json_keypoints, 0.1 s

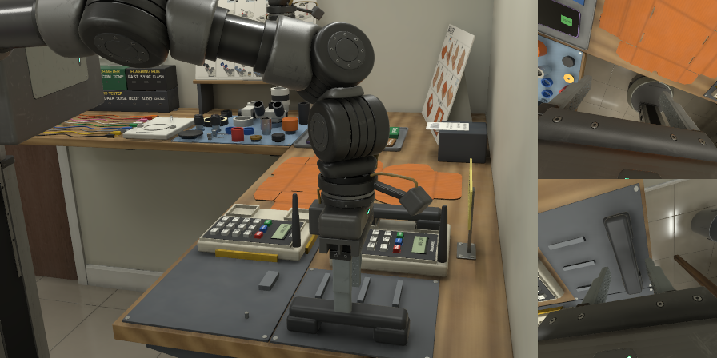R 668 -364 865, 0 0 -100, -15 -99 0, 56. L 494 396 1029, 0 0 -100, 0 -100 0, 110. Base. Camera 691 -1047 1240, -16 94 -31, 99 15 -5
{"right": {"points": [668.9, -364.2, 985.4, 674.2, -326.3, 865.5, 662.8, -401.8, 865.4]}, "left": {"points": [494.4, 395.8, 1149.2, 494.5, 330.8, 1029.2, 494.5, 460.8, 1029.2]}, "base": [0.0, 0.0, 0.000]}

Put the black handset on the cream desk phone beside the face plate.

{"right": {"points": [668.5, -363.7, 980.7, 674.2, -326.1, 860.7, 662.7, -401.6, 860.8]}, "left": {"points": [494.4, 395.8, 1149.1, 494.4, 330.8, 1029.1, 494.4, 460.8, 1029.1]}, "base": [0.0, 0.0, 0.001]}
